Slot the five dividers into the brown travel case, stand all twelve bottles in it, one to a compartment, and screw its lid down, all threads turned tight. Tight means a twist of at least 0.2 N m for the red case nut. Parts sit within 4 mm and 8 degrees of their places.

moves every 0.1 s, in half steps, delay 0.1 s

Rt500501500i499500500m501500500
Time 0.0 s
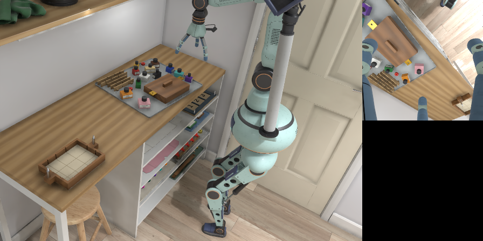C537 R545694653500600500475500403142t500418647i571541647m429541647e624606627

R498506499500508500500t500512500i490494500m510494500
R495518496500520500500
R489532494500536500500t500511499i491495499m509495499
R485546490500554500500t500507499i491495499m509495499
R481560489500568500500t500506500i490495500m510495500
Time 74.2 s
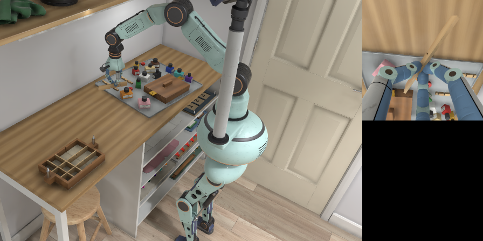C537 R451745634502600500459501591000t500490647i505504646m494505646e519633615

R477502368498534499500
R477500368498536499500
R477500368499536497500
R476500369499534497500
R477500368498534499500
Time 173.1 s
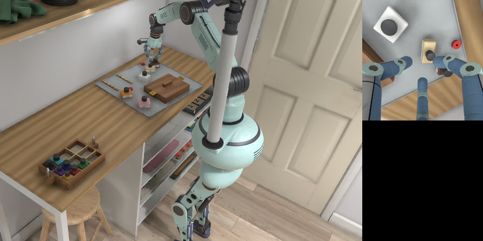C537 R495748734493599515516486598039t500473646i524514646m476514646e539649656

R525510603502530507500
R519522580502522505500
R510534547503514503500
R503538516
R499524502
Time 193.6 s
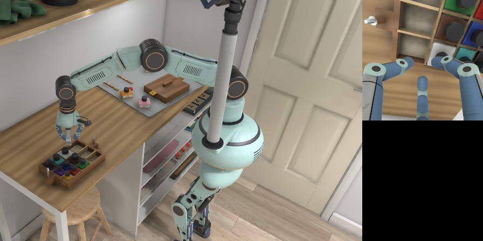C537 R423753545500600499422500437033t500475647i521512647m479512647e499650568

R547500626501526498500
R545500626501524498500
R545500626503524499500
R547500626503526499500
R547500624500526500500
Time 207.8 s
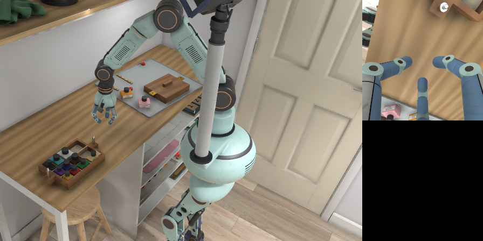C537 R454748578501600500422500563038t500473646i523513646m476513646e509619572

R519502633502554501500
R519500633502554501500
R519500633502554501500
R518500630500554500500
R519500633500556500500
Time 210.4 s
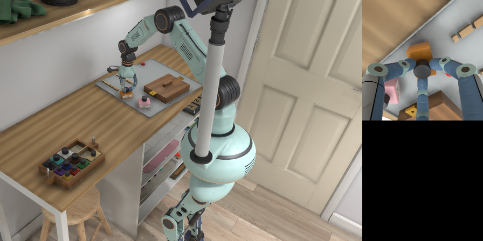C537 R465764660500600500530500596026t500480647i518511646m482511646e511642616

Rt500514492i481488488m520488488
Rt500516492i480488488m521488487
R500496500
R500478500
R498454499m519489488
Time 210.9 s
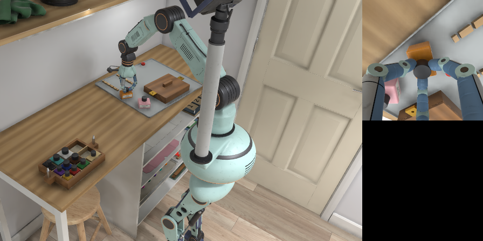C537 R465762660500600500530500596022t500481645i516509645m484509645e512641616

R496426492
R497408480500498500500
R491412456500494500500
R485428430498490499500
R479450402498488499500
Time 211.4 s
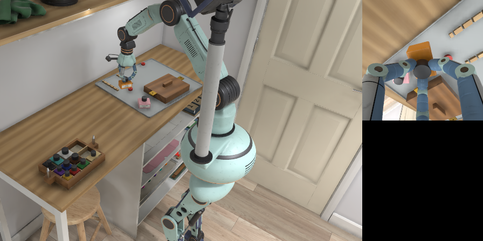C537 R463741651500600500526500597022t500481645i516509645m484509645e517627606

R474470381500486500500
R471486372500484500500
R470496369498484499500
R471500367498484499500
R471500365498482499500
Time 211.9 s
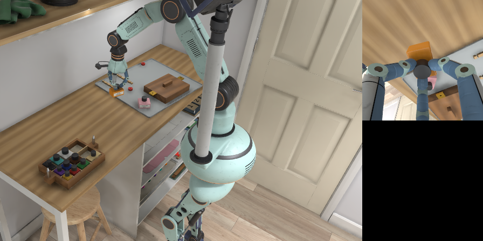C537 R455737616500600500511500599022t500481645i516509645m484509645e516618588

R471500367498482499500
R471500367497484501500
R471500367497484501500
R471500367498484499500
R469500365498484499500
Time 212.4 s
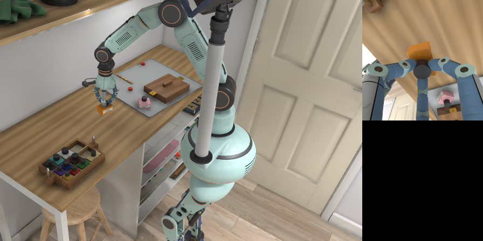C537 R447737580500600500495500600022t500481645i516509645m484509645e512617572

R471500367497484501500
R470500369497482501500
R472502374498484499500
R476510388498486499500
R479522409497488501500
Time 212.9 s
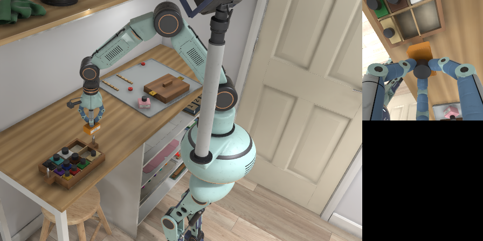C537 R440738545501600500480500598022t500481645i516509645m484509645e507620557

R484542434497492501500
R489560460497496501500
R496558483
R500544496
R500524500
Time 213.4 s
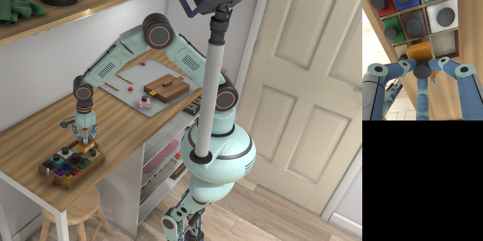C537 R438751535500600499476501597022t500481645i516509645m484509645e500629551

hold
hold
hold
R499502502
R501506503498502499500
R502510501
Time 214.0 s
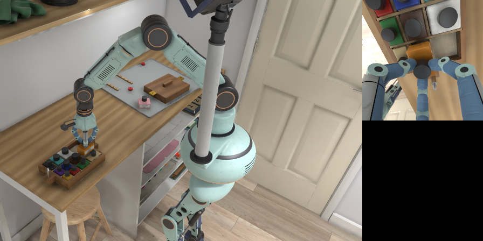C537 R438753535500600499476501597022t500481645i516509645m484509645e499629551

R502510501
R500508500
R500510500t500515492i482490489m518488488
R500512500
R500512500
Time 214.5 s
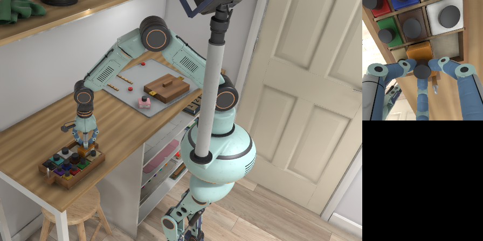C537 R438756535500600498477502597022t500481645i516509644m484509645e497631551

R500510500
R500510500
R500510500
R500510500
R500510500
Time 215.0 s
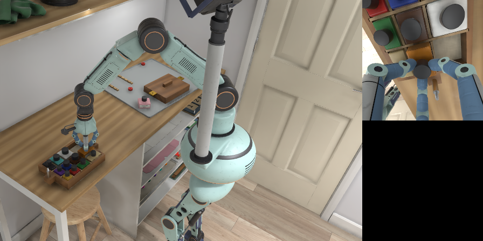C537 R438759535500600498477502597022t500481645i516509644m484509645e496633551

R500510500
R500510500
R500508500
R500508500t500512495i486492493m514491492
Rt500504498i495497498m505497498
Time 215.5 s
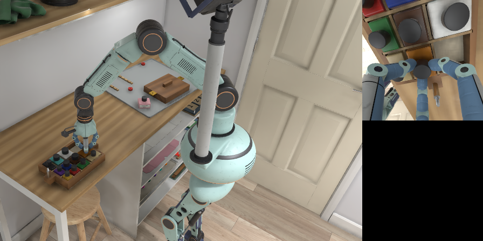C537 R438761535500600498477502597022t500480645i516509644m484509645e495634551

R500500500t500499500i501501500m499501500
Rt500497500i502501500m498501500
Rt500498500
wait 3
R500478500
R503454503500502500500t500499500i502501500m499501500
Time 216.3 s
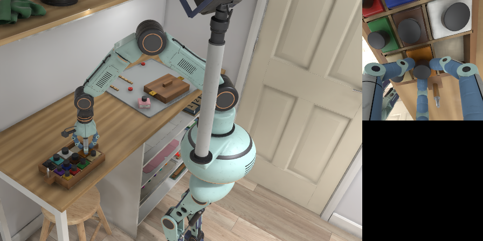C537 R438761535500600498477502597027t500477645i518511645m482510645e496633551

R513440522500508500500
R525440548500514500500t500498501i503502501m497502501
R539460583500522500500t500497501i503502501m496502501
R553488609501530498500t500497501i503502501m496502501
R559500622501534498500m497502501
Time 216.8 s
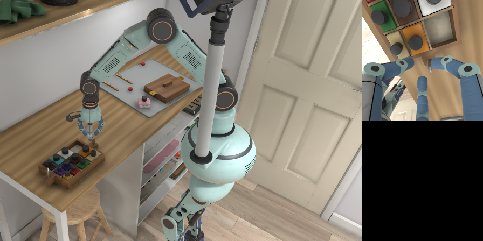C537 R445748549499600498490502599034t500475646i521512645m479512646e506621560

R561500623501536498500t500498500i502501501
R561500621501536498500
R560502620503534499500t500499500
R559502622503534499500
R561500623503534497500
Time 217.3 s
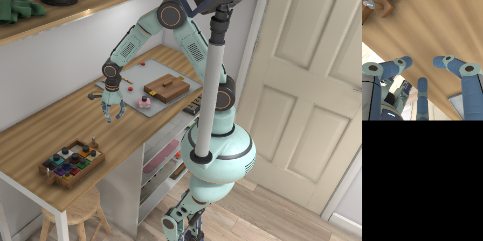C537 R461748583499600498524502597038t500473646i523514646m477513646e515616577

R560500625503536499500
R561502623503536499500
R561500623501534498500
R559500622503534499500
R559502622503534499500
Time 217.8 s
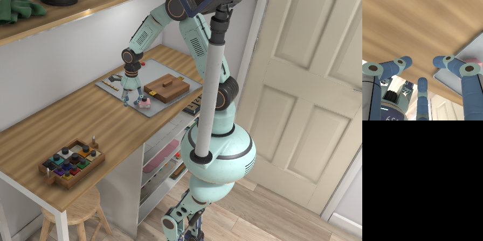C537 R478748616499600498554502584038t500473646i523514646m477513646e523615593

R557502617503534499500
R550512602503528497500
R537522578503522499500
R520534544503512499500
R506538517503504499500
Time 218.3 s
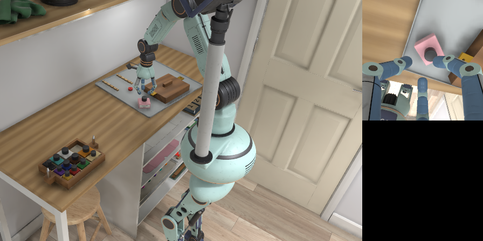C537 R491752643499600499574501567038t500473646i524514646m477513646e526620606

R501524503
R500508500
hold
hold
R496516500
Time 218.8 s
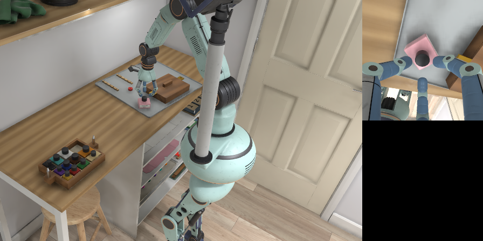C537 R491756644500600500575500567038t500473646i524514646m477513646e525622607

R494532500t500505500i495497500m505498500
R496536500t500503500i498499500m502499500
R498530499t500507497i490494496m510494496
R500516500t500504500i496498500m504498500
R500506500t500503501
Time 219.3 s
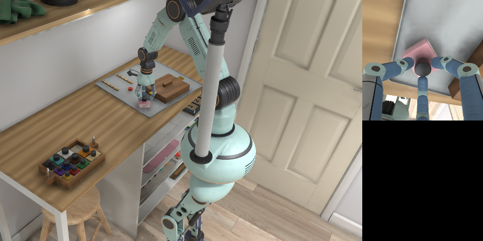C537 R490763644500600500575500567027t500478645i518510645m482510645e521626610

Rt500498501i501501501m499501501
Rt500505497i491495495m509494495
Rt500513493i482489489m518489489
Rt500516492i479488487m521488487
R500494500i481489489
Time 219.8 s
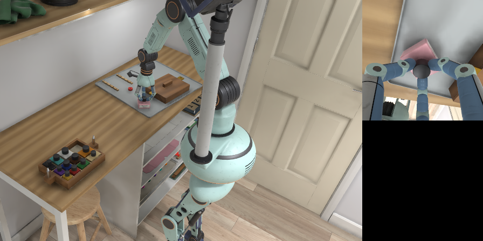C537 R490764644500600500575500567022t500479645i516509645m484509645e521626611

R500476500m519490489
R497454497
R492428486500498500500
R485412473500494500500
R470420450498490499500
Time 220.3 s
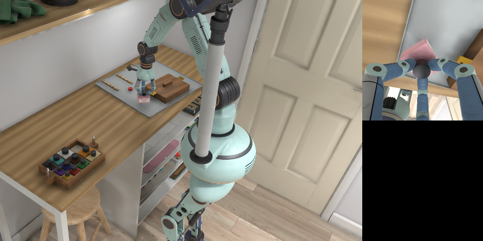C537 R488749641500600500573500568022t500480645i516509645m484509645e527617602

R454440429498484499500
R440462409498478499500
R429480392500476500500
R425492387500474500500
R427498387498474499500
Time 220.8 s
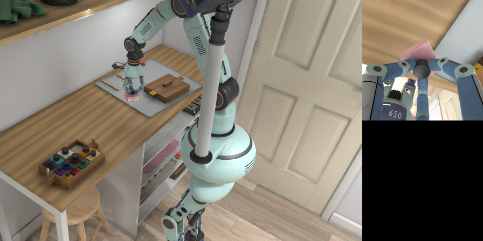C537 R472739615500600501558499582022t500480645i516509645m484509645e524612587

R427500387497474501500
R426500385497474501500
R426500383497474501500
R424502382497474501500m518489489
R424502384497474501500
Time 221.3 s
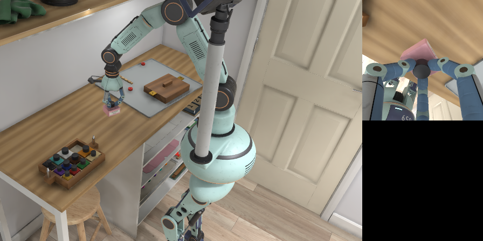C537 R452739584500600500536500593022t500480645i516509645m484509645e514616574

R425502387497474501500
R425500387497474501500
R426500385497474501500
R433502394499476502500
R441508407499480502500
